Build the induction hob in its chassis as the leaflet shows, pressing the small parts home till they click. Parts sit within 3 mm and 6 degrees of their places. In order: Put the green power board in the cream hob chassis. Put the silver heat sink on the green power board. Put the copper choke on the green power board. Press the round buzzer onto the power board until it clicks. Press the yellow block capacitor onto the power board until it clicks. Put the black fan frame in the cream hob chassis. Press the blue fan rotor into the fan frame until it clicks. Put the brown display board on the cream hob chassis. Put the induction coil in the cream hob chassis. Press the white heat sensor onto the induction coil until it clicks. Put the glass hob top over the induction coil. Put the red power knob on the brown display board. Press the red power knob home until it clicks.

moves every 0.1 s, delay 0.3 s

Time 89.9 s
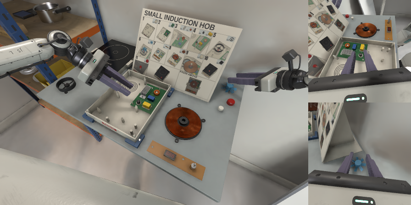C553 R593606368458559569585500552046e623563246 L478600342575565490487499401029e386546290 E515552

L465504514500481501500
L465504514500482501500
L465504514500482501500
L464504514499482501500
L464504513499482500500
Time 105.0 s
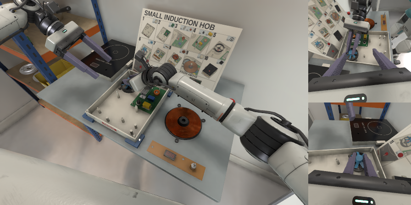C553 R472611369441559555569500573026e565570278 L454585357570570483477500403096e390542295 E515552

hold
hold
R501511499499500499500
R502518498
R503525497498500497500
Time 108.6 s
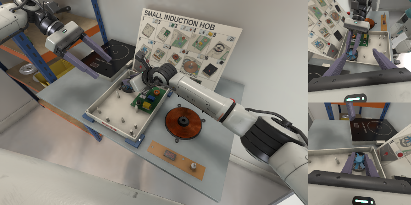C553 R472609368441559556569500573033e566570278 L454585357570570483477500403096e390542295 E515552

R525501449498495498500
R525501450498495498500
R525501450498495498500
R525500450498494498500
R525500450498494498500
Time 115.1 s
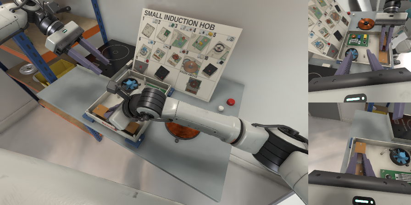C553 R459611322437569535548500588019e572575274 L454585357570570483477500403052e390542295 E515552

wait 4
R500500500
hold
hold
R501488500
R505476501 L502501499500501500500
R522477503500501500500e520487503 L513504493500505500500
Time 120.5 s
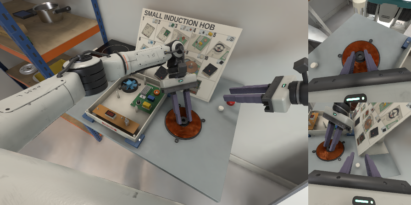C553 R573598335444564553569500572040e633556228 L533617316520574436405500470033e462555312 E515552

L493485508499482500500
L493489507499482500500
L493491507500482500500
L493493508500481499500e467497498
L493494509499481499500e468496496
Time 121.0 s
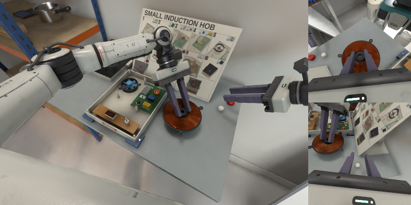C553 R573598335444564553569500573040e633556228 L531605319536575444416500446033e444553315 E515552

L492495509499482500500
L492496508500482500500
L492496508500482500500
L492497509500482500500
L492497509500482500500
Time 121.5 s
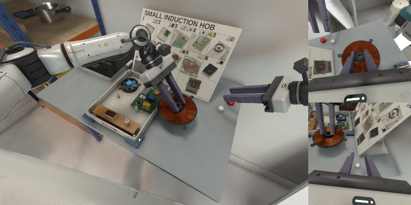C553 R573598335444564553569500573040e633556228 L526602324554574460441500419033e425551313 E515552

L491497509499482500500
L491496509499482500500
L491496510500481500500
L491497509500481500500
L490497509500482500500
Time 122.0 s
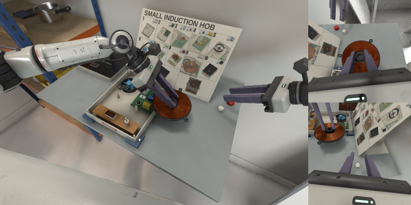C553 R573598335444564553569500573040e633556228 L522600328564574482473500404033e411549308 E515552

L490496510500482499500
L490496509500481500500
L490497509500481500500
L489497509500482500500
L488497509499482500500
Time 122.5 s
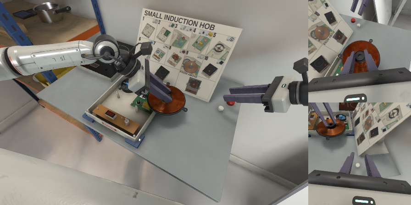C553 R573598335444564553569500573040e633556228 L517599334567574506509500400033e401546303 E515552

L489497509499481500500
L489497509500481500500
L488497509500481500500e500499500
L488496509500481499500
L489496508500481499500
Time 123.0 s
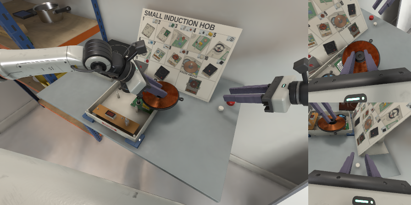C553 R573598335444564553569500572040e633556228 L511597339560575529544500410033e397545301 E515552

L488497507500481500500
L488497508500482500500
L488497508499482500500
L487497508500481500500
L487497507500481500500
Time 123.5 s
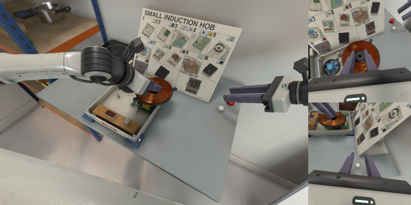C553 R573598335444564553569500572040e633556228 L504596344545574549573500432033e398546301 E515552

L487497507500481500500e512501508
L487497507500482500500e514500508
L487498506500482500500e515501508
L487499507500481500500e516503508
L487500507500481500500e518502508
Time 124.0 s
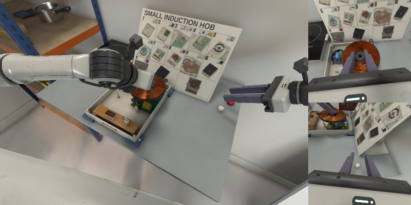C553 R573598335444564553569500572040e633556228 L497594348525574562593500463033e405548305 E515552

L487502505500482500500
L487503505501482500500
L487506505500482500500e516499506
L487510504500482500500e515493507
L489515504500485500500e513492506
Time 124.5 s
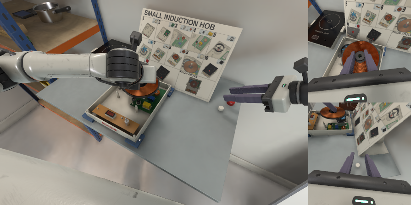C553 R573598335444564553569500572040e633556228 L489595352501575567600500498033e413549309 E515552

L494520502500491500500e510495504
L497516501500496500500e506497502
L499507500
hold
L500499499
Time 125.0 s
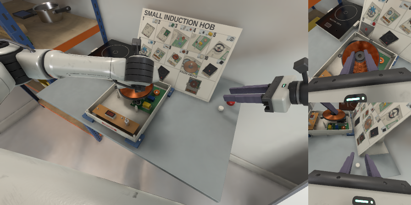C553 R573598335444564553569500572040e633556228 L483602354482574564596500527033e420547312 E515552

hold
L500502499
L499505499
L499508499
L500510500
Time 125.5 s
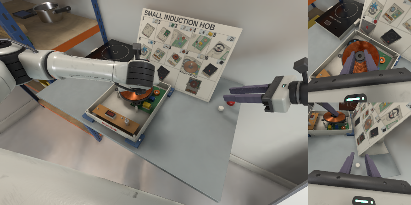C553 R573598335444564553569500572040e633556228 L483604354482575564596500528033e421547313 E515552

L500508500
hold
hold
L500501500500500500513
hold
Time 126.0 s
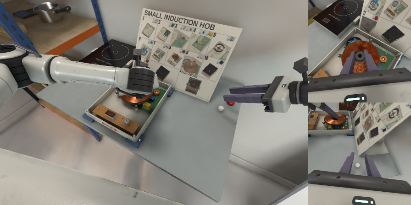C553 R573598335444564553569500572040e633556228 L483608354481574564596500528033e421549312 E515552

hold
hold
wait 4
R500514500 L498488501499501501500
R500528500 L495477502498504502500
R500533500 L488476504497509503500
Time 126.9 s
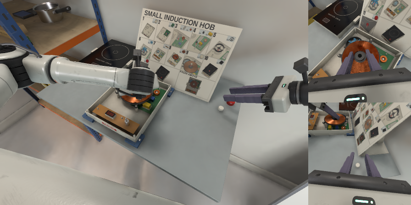C553 R573598335444564553569500572040e633556228 L483608354481574564596500528046e421549312 E515552

R500532500 L481481507495514504500
R500528500 L478487508494516504500
R500521500 L478493508495516505500
R500512500500500499500 L478497508495516505500
L478499508494516505500
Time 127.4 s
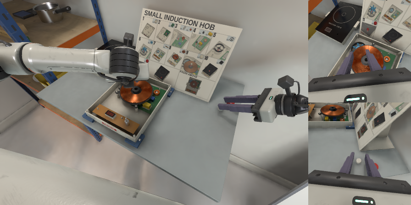C553 R573613335444564552569501573040e631561228 L476598356488577562599506512046e412543310 E515552

L478500507494517505500
L478501507494517505500
L477502508495516505500
L477503507495516505500
L478502507494517505500
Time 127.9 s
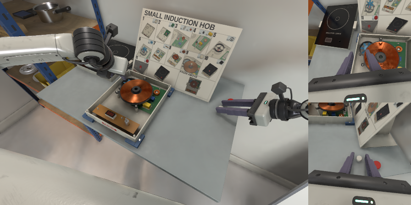C553 R573617335445565553569500573040e630563228 L464597360499583555597515479046e395538300 E515552

L478502507494517505500
L477502507495516505500e490493490
L477502507495516505500
L476502507494517505500
L477503506494517505500
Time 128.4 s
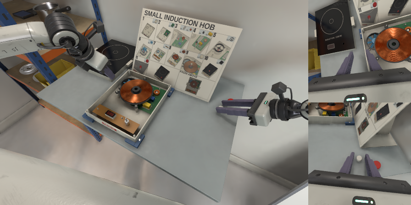C553 R573617335445565553569500573040e630563228 L451598364507589545583519448046e386536291 E515552

L477502506495516506500
L476502507495517506500
L476502507494517505500
L476502506494516505500
L476502506495516506500
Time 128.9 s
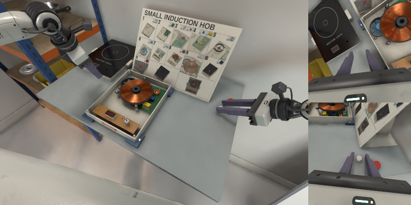C553 R573617335445565553569500573040e630563228 L438599368511594532561519423046e383534288 E515552

L476502507495517505500
L476502507495517505500
L476502506495517506500
L476502507494516506500
L475501507494516505500
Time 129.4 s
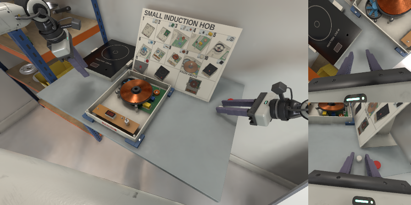C553 R573617335445565553569500573040e630563228 L424601372510598518531514406046e385534291 E515552

L475502507495517505500
L475502507495516506500
L479501506496514505500
L484500505497511504500
L490500502498506503500
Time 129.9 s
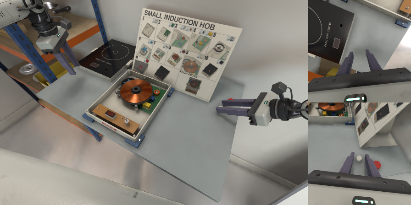C553 R573617335445565553569500573040e630563228 L411602375504600505499505400046e392534297 E515552

L496501501499502501500
hold
L500500500
R500500500500500500460
hold
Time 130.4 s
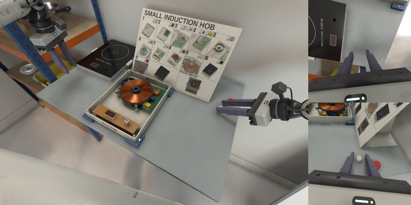C553 R573617335445565553569500573040e630563228 L405602377500600500485500401046e398534302 E515552

hold
hold
hold
hold
R499498500
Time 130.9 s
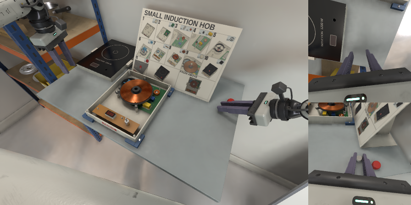C553 R573617335445565553569500573020e630563228 L405602377500600500485500401046e398534302 E515552

R496490501
R491481502
R477477505
R463479507499500499500e496494520
R454484509
R452489510
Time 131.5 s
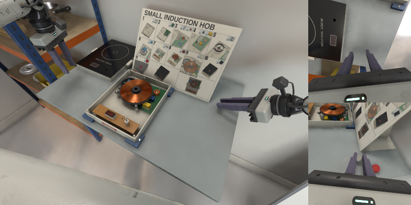C553 R570611336445565553569500572020e631562229 L405602377500600500485500401046e398534302 E515552

R451493510499500500500
R451494509499500499500
R451495509
R451494510499500499500
R452494510
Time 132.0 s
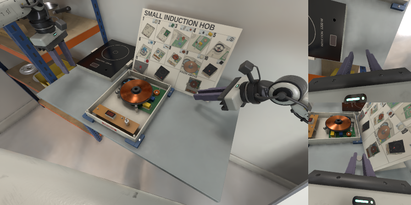C553 R544604341446566551569500573020e625562243 L405602377500600500485500401046e398534302 E515552

R452495510
R451495510500500499500
R451495509499500499500e465497531
R451494509499500499500
R452495509499500499500
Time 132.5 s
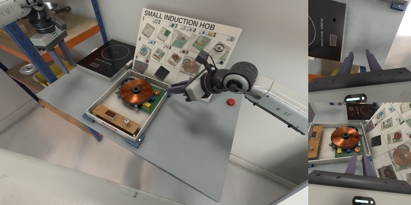C553 R517601346447568550569500573020e610565261 L405602377500600500485500401046e398534302 E515552

R452497510
R455500509500500499500
R468506506
R482510503
R493507501
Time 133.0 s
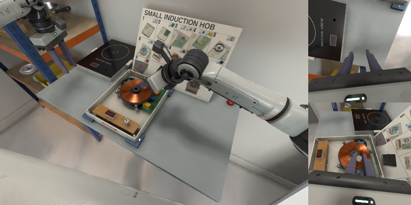C553 R489599352448570549569500573020e588563276 L405602377500600500485500401046e398533302 E515552

R499503501
hold
hold
R500502500
R500504501
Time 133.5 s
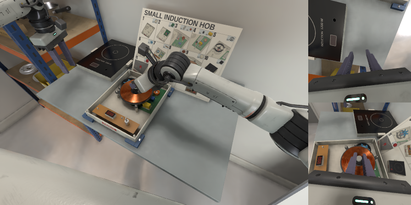C553 R482602353449570549569499573020e579564279 L405602377500600500485500401046e398533302 E515552

R500504501
R499502501
R499502501
R499502501
R500502500502500503500
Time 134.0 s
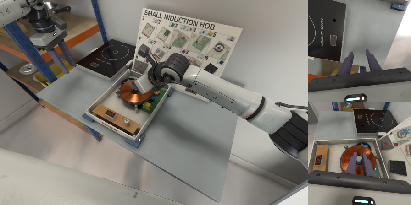C553 R482603353448570549569499573020e579565278 L405602377500600500485500401046e398533302 E515552

R500503500505500506500
R501505499
R501504499
R500503500501500500500
hold
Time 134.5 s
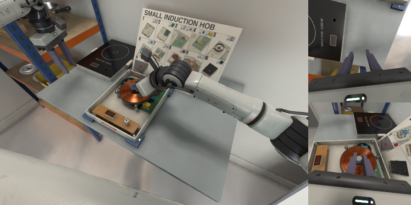C553 R482605353445565552569500573020e580567277 L405602377500600500485500401046e398534302 E515552

hold
R501509499498500499500
R502515498
R503521497498500498500
R503526497
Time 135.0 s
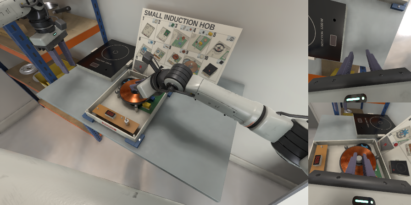C553 R482605353444564553569499573020e581569276 L405602377500600500485500401046e398534302 E515552

R503527496
R503526497495501496500
R502519497
R501510498495500496500
R501503499497500498500
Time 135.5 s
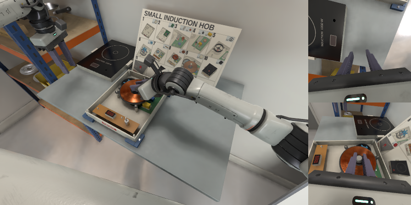C553 R482605354443561555568499573020e582571275 L405601377500600500485500401046e397534303 E515552

R500496500
R500495500
hold
hold
R500497500
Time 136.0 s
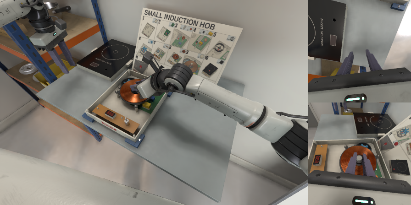C553 R482605353445565553569500573020e581569275 L405602377500600500485500401046e398533302 E515552

hold
R500499500
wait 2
R500503499
R500506499
R500504500
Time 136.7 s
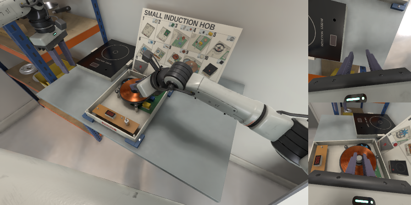C553 R482604353445565553569500573020e581568276 L405602377500600500485500401046e398533302 E515552

hold
R500502500
hold
R500502500500500500514
hold
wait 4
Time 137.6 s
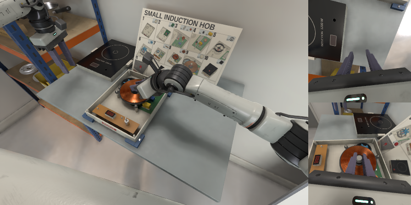C553 R482605353444564553569500573020e581569275 L405602377500600500485500401046e398534302 E515552

hold
hold
hold
hold
hold
R503488500 L496495486500500500518
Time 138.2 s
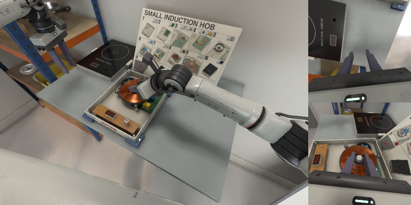C553 R482606353445564553569500573034e581569275 L405602377500600500485500401046e398534302 E515552

R507477499 L493490472
R520473496500499500500 L491487467
R535476494500498500500 L493489471
R545486492500498500500 L496494483
R548494491500498500500e541492481 L499498494
R548500491499497500500
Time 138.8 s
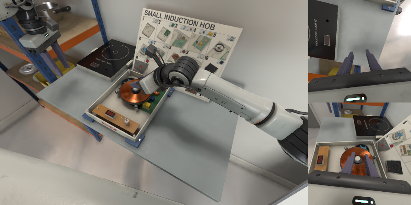C553 R486598352444564553568500573034e586566276 L402598367500600500485500401046e388532293 E515552

R549503491499497500500
R549504490500497500500
R548503491500497500500
R542503493
R533502494500499500500
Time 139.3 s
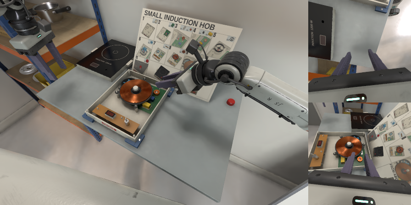C553 R513595348442565550565500576034e607563265 L401597363500600500485500401064e384532289 E515552

R518502496500499500500
hold
hold
hold
B500500499
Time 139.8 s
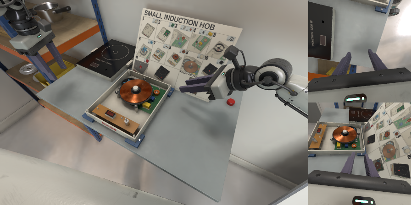C553 R533596344440564548562500578034e619561253 L401597363500600500485500401064e384532290 E515552

B502500491
B504500475
L501500501 B507500459
R502500500 L502500501 B510499446
R502500500 L502500501 B511499438
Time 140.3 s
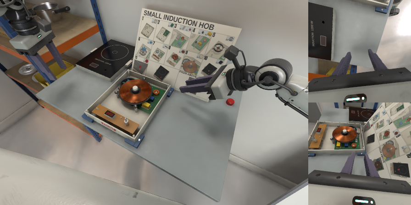C553 R533596344440564548562499578034e619561253 L401597363500600500485500401064e385532290 E515552

B511499436
B511500440
B510500449
B507500461
L499500499 B504500477
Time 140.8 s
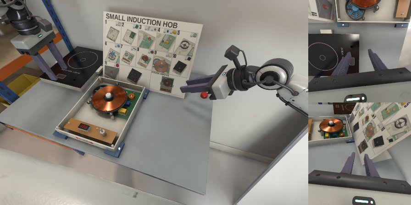C553 R533596344440564548563500578034e619561252 L402597363500600500485500401064e385532290 E515552

hold
R498500500 L497500499
R498500500
hold
hold
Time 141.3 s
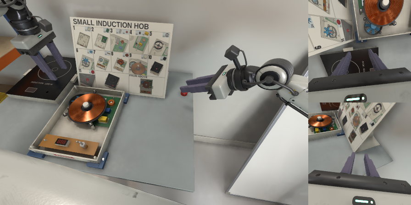C553 R533596344440564548562500578034e619561253 L401597363500600499485499401064e385532290 E515552

L500500500 E505500
E526497
E557492
E587488
E602485
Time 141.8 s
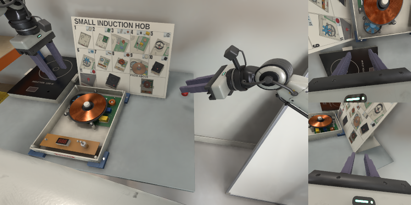C553 R533596344441564548563500578034e619561252 L402597363500600500485500401064e385532290 E515552

E598486
E574490
hold
hold
hold
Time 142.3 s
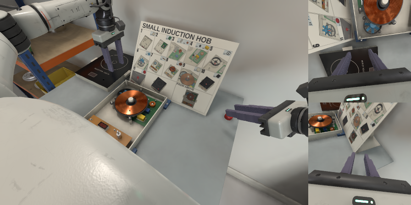C549 R578597320466564569589500545034e618563202 L466598393500600500445500416064e420533333 E540549

hold
hold
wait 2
E493500
E471500
E440500
